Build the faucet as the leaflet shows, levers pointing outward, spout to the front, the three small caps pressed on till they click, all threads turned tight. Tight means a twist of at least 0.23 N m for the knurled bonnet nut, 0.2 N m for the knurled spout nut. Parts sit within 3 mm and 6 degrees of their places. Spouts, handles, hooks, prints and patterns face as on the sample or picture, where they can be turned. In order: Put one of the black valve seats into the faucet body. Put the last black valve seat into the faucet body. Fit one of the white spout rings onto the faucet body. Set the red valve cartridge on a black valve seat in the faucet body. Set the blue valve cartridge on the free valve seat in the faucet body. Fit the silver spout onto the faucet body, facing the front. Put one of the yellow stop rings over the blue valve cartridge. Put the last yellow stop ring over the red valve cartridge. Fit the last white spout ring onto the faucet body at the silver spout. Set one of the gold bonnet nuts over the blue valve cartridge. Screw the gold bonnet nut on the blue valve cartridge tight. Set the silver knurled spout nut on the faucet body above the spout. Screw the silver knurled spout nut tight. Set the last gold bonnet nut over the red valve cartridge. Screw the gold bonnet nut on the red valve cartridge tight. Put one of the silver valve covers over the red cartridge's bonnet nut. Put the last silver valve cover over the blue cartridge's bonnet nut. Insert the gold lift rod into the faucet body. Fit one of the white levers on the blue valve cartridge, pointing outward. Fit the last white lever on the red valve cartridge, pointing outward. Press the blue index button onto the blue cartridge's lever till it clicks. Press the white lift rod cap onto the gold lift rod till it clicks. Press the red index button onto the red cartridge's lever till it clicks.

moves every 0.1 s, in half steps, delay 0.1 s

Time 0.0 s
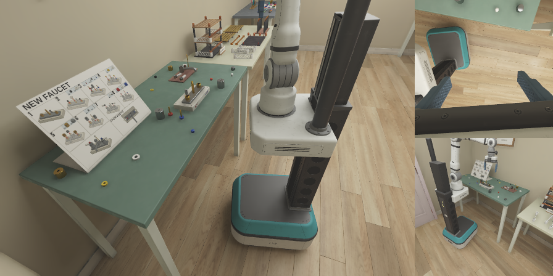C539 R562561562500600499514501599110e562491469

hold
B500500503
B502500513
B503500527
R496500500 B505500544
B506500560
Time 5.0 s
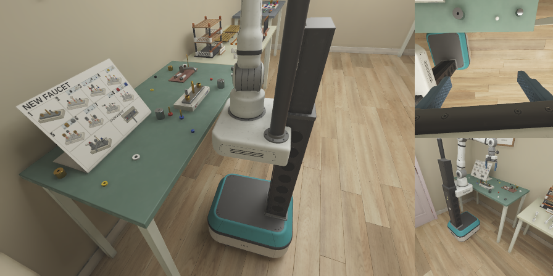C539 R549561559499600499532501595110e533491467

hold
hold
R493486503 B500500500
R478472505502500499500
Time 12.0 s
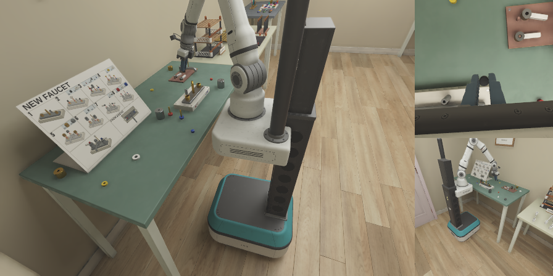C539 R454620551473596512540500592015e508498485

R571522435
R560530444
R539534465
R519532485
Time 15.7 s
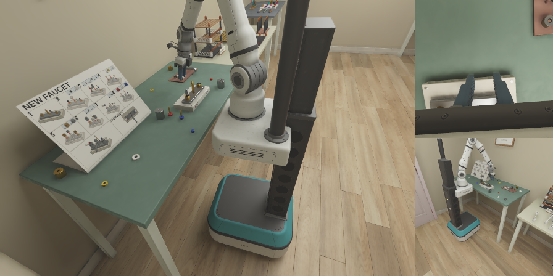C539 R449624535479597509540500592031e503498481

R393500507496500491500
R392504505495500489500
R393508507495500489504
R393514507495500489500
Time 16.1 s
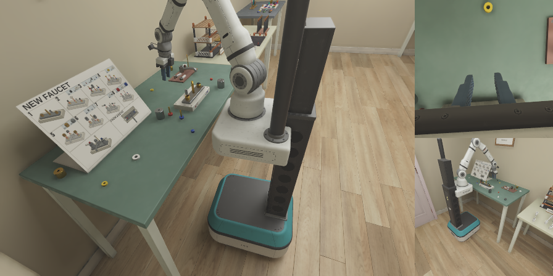C539 R427625536486599506540500592034e489505486

R393516507494500492500
R393520507494500492500
R395524506496500491500
R398530507497500493500
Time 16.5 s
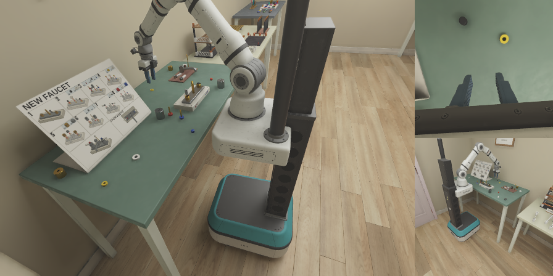C539 R405628537494600502540500592038e473518491

R401538505498500495500
R415546506498500496500
R432552505498502496500
R458546504
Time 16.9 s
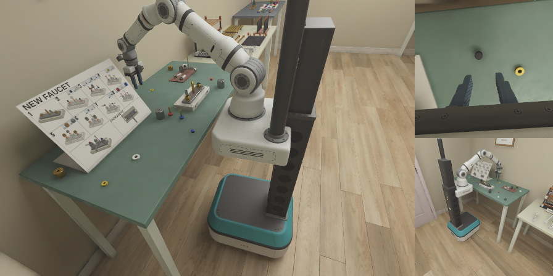C539 R385636538500600500540500592038e457536494

R481536502
R496518500
R500506500
hold
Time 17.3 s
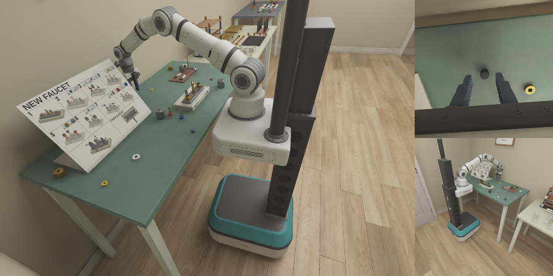C539 R380644539501600500541500591038e452545496

hold
R500498500
hold
R502504499500498500491
R504514500
R505522502
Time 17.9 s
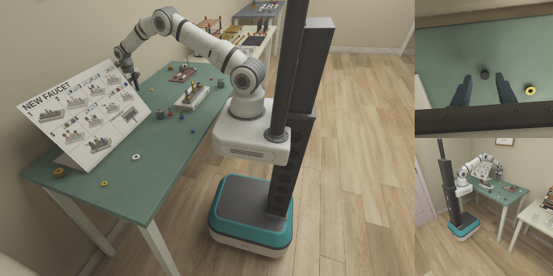C539 R380644539500600500540500592036e452545496

R503524501
R500518500500500500482
hold
R500502500
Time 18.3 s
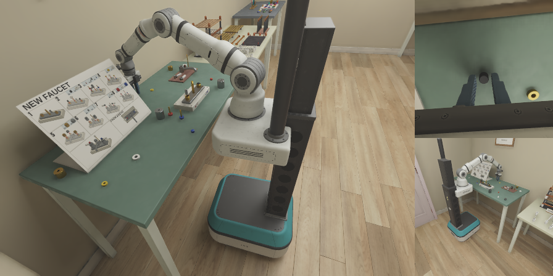C539 R380648539500600500540500592020e452546496

hold
hold
R504482498
R511462495
R529440487
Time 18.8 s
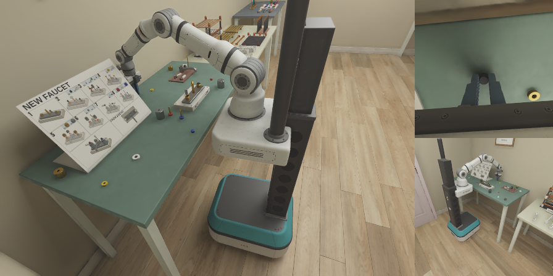C539 R380649539500600500540500592015e452546496

R551428477
R572428465
R588438456
R597450452
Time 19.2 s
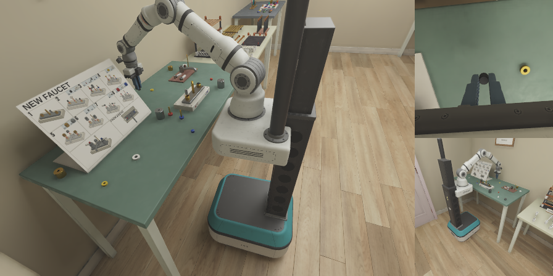C539 R389635535500600500540500592015e460530492

R600458450
R602464449
R604470449
R604476449
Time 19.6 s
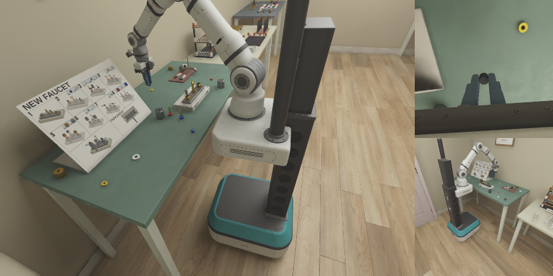C539 R410625525500600500540500592015e475512484

R606482448
R606486448
R607492450
R607498450
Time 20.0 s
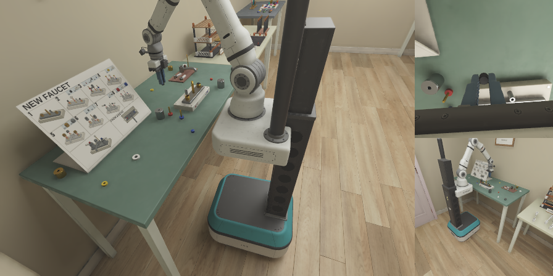C539 R431621514500600500540500592015e491501475

R604504449
R597516452
R584526458
R554534473
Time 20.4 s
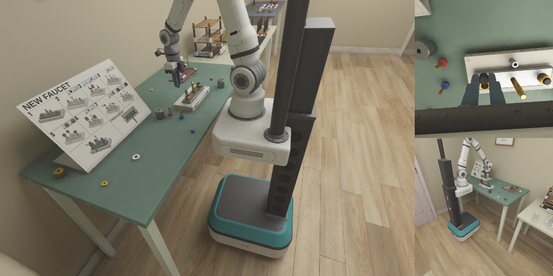C539 R450621505500600500540500592015e505494467

R527532488
R507520497
R502508499
hold
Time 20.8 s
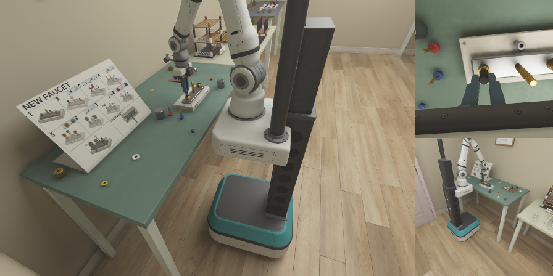C539 R460627500500600500540500592015e506494467

hold
R500510500
R502520499
R502524499
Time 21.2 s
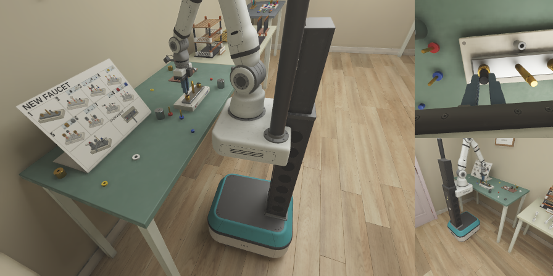C539 R460628500500600500540500592015e505494468

R500520500
R500518500
R500518500
hold
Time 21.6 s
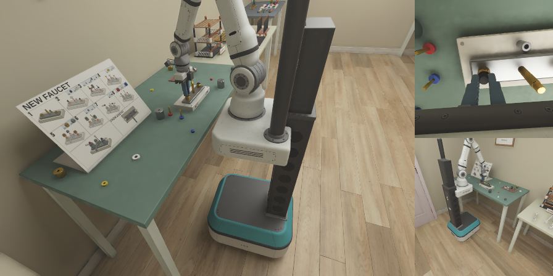C539 R460633500500600500540500592015e502495470

R500504500
hold
hold
R500500500500500500513
hold
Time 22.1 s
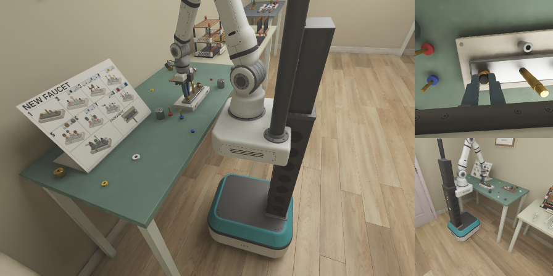C539 R460634500500600500540500592015e501496471

R500498500
hold
hold
hold
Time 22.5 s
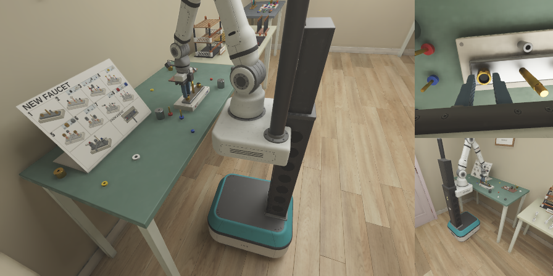C539 R460634500500600500540500592028e501496471

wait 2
R498486495
R492472486
R480462461
R467464438
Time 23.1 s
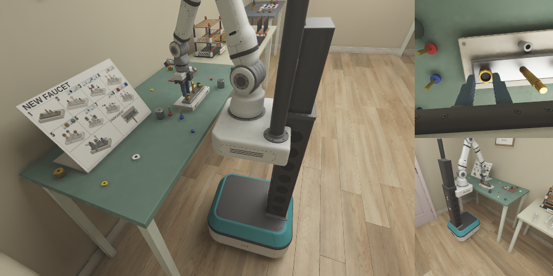C539 R460631499500600500540500592028e503495469

R456472417
R450480409500500500506
R447486403
R449492402498500501511
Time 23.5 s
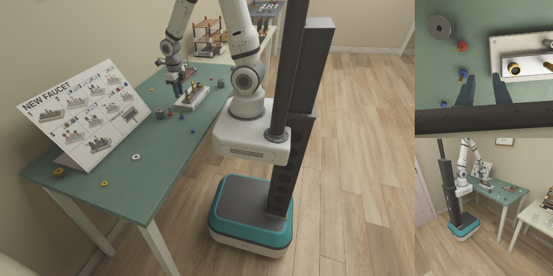C539 R452625483500600501540499592028e505493461

R449498402
R447502403498500501506
R447504401
R448506400498500501505
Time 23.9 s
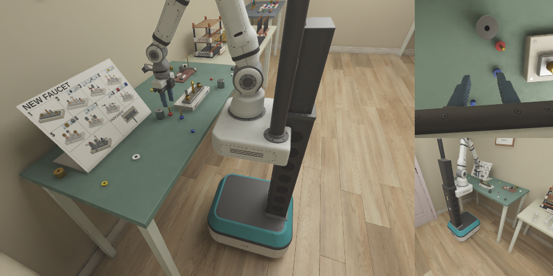C539 R441624464500600501540499592045e501494454

R448510400
R447512403498500501503
R447516403
R447518403
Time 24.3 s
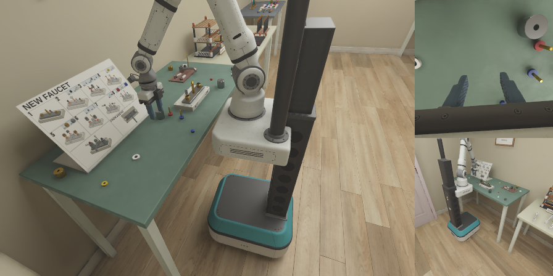C539 R432626446500600501540499592053e492497447

R450522404
R448528405
R449534407
R451540410
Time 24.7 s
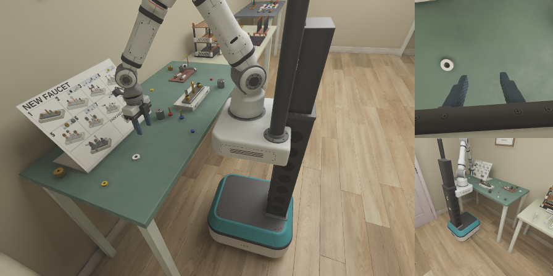C539 R420631424500600501540499592053e482502438

R459550424
R468556440
R480550465
R491536484
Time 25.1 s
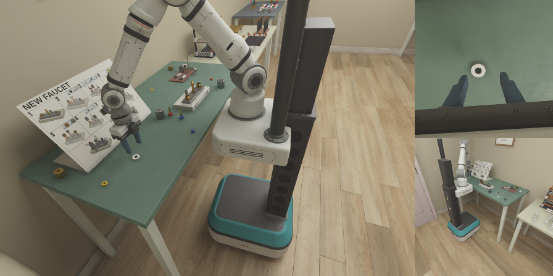C539 R412640408500600501540499592053e471512429

R498518496
hold
hold
hold
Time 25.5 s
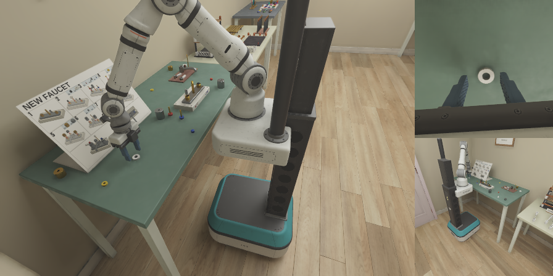C539 R411645406500600500540500592053e467515427

hold
R503510503500500500491
R507520506
R506522504
R503518501500500500482
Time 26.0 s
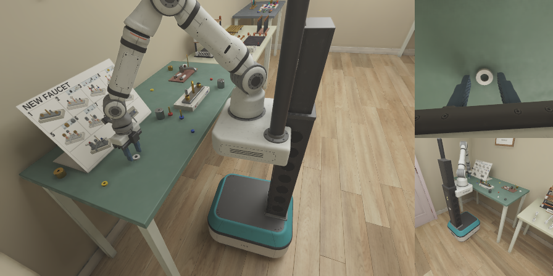C539 R411648406500600500540500592044e467515427

R500512500
R500508500
hold
hold
R501488502
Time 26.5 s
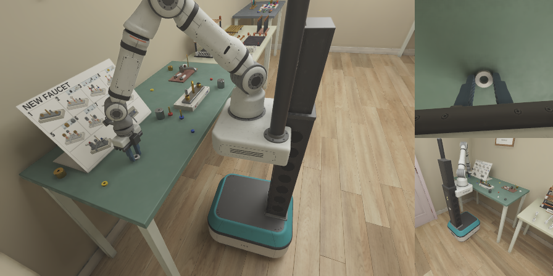C539 R412650406500600500540500592029e465517426

R503470507
R512444521
R522428538
R530424557
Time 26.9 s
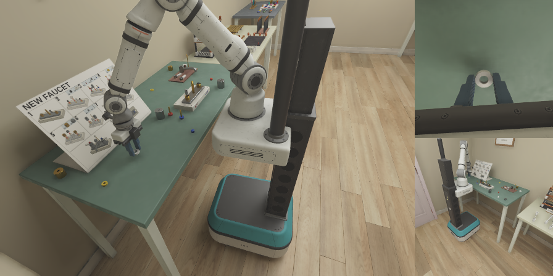C539 R413642409500600500540500592029e469513428

R537430571
R542440582
R546448587
R548456590
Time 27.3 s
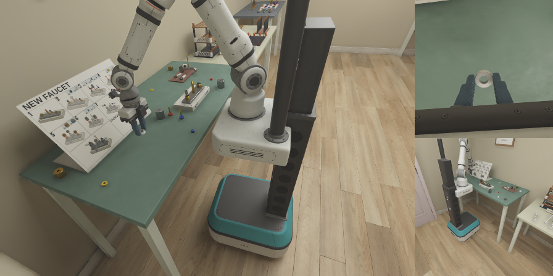C539 R420628424500600500540500592029e482502438

R548460592
R547466595
R547468595
R550472596
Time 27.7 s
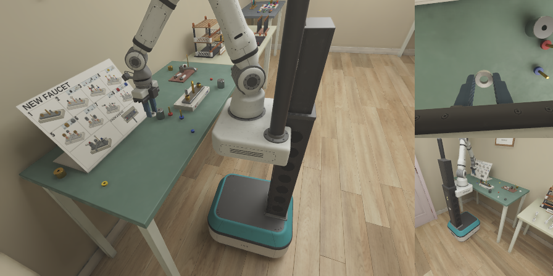C539 R430620443500600499540501592029e495496447

R550474596
R551478598
R549480599
R549482599
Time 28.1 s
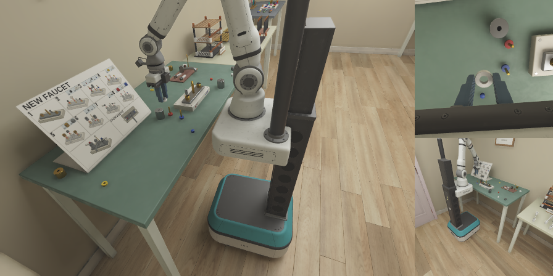C539 R440615463500600499540501592029e507492453

R549486599
R550488600
R550492600
R550494600
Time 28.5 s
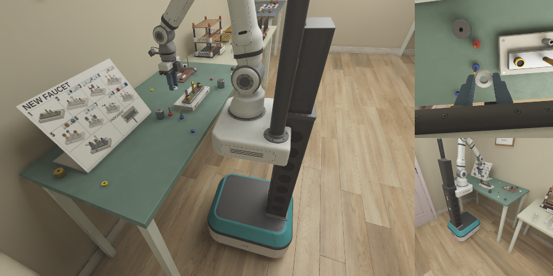C539 R450612483499600499540501592029e515491456

R550498600
R550502600504500498500
R549510599
R543520590
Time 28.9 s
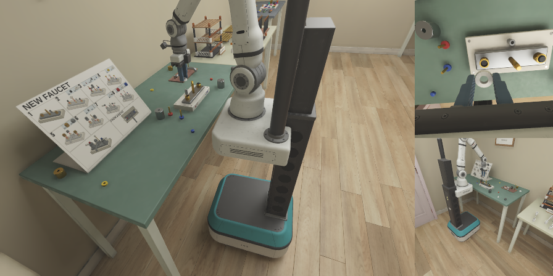C539 R460612500499600499540501592029e517491460

R537530578
R523534551
R512532526
R501520508
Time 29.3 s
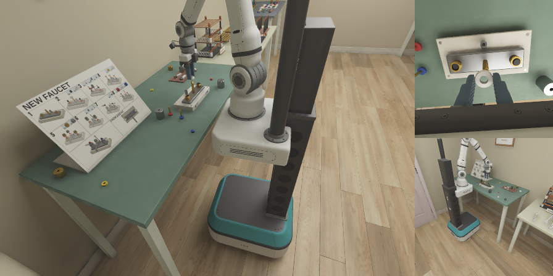C539 R467618516500600500540500592029e514492467

hold
hold
hold
R500508500
R500518500
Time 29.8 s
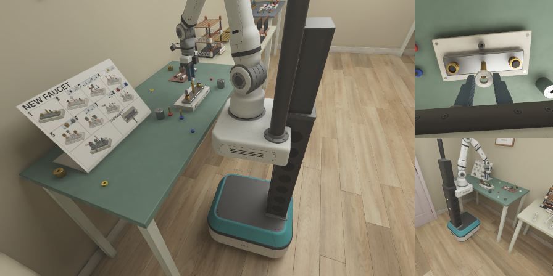C539 R467620516500600500540500592029e512493469

R500528500
R500536500
R500546500
R500552500
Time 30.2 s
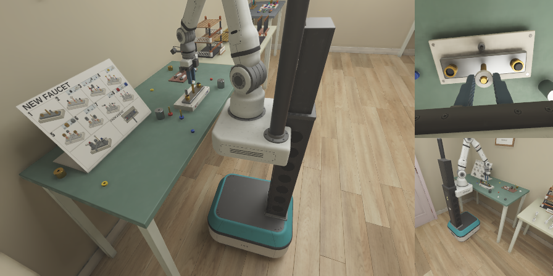C539 R467625516500600500540500592029e509494472

R500554500
R500550500
R500538500
R500526500
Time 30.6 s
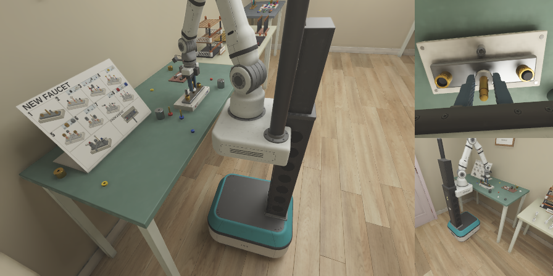C539 R468636516500600500540500592029e502498479

R500512500
R500504500
hold
hold
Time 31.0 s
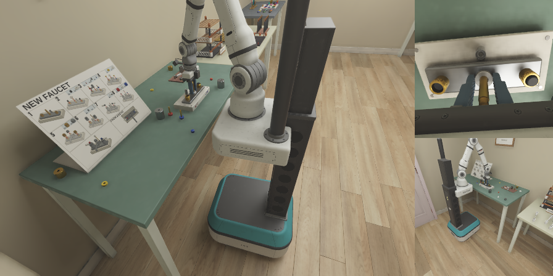C539 R468639516500600500540500592029e500499482

R500500500500500500512
R500498500
hold
hold
hold
